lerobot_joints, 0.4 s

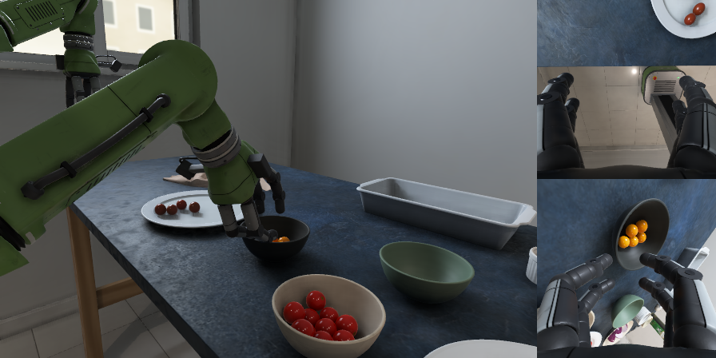R joints -15 -6 44 80 147 97 138, 624 -71 1001, 60 9 -79, 70 41 58, 33, tips 18 -25 146, 18 24 147, -18 25 147, -18 -24 147. L joints 31 18 87 12 106 164 164, 503 448 1134, -2 -2 -100, -3 -100 2, 126, tips 18 74 147, 18 -74 147, -18 -74 147, -18 74 147. Torso joints 779. Camera 299 -437 1189, 65 72 -24, 75 -67 3
{"right_j1.pos": -14.6, "right_j2.pos": -5.6, "right_j3.pos": 44.0, "right_j4.pos": 79.8, "right_j5.pos": 147.2, "right_j6.pos": 96.6, "right_j7.pos": 138.2, "right_grip.pos": 26, "right_thumb_x.pos": 18.5, "right_thumb_y.pos": -24.7, "right_thumb_z.pos": 146.4, "right_index_x.pos": 18.4, "right_index_y.pos": 24.4, "right_index_z.pos": 146.5, "right_middle_x.pos": -18.4, "right_middle_y.pos": 24.5, "right_middle_z.pos": 146.6, "right_ring_x.pos": -18.4, "right_ring_y.pos": -24.3, "right_ring_z.pos": 146.7, "left_j1.pos": 30.9, "left_j2.pos": 17.9, "left_j3.pos": 86.6, "left_j4.pos": 12.2, "left_j5.pos": 106.3, "left_j6.pos": 163.9, "left_j7.pos": 163.6, "left_grip.pos": 100, "left_thumb_x.pos": 18.4, "left_thumb_y.pos": 74.0, "left_thumb_z.pos": 146.6, "left_index_x.pos": 18.4, "left_index_y.pos": -74.1, "left_index_z.pos": 146.5, "left_middle_x.pos": -18.4, "left_middle_y.pos": -74.1, "left_middle_z.pos": 146.5, "left_ring_x.pos": -18.4, "left_ring_y.pos": 74.1, "left_ring_z.pos": 146.5, "t1.pos": 779.0}

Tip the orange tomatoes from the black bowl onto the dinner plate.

{"right_j1.pos": -14.6, "right_j2.pos": -4.9, "right_j3.pos": 42.7, "right_j4.pos": 79.1, "right_j5.pos": 148.3, "right_j6.pos": 94.8, "right_j7.pos": 139.3, "right_grip.pos": 20, "right_thumb_x.pos": 18.4, "right_thumb_y.pos": -20.7, "right_thumb_z.pos": 145.4, "right_index_x.pos": 18.4, "right_index_y.pos": 18.4, "right_index_z.pos": 144.5, "right_middle_x.pos": -18.4, "right_middle_y.pos": 18.5, "right_middle_z.pos": 144.6, "right_ring_x.pos": -18.4, "right_ring_y.pos": -18.3, "right_ring_z.pos": 144.7, "left_j1.pos": 30.9, "left_j2.pos": 18.0, "left_j3.pos": 86.5, "left_j4.pos": 12.2, "left_j5.pos": 106.3, "left_j6.pos": 163.9, "left_j7.pos": 163.6, "left_grip.pos": 100, "left_thumb_x.pos": 18.4, "left_thumb_y.pos": 74.0, "left_thumb_z.pos": 146.6, "left_index_x.pos": 18.4, "left_index_y.pos": -74.1, "left_index_z.pos": 146.5, "left_middle_x.pos": -18.4, "left_middle_y.pos": -74.1, "left_middle_z.pos": 146.5, "left_ring_x.pos": -18.4, "left_ring_y.pos": 74.1, "left_ring_z.pos": 146.5, "t1.pos": 778.9}
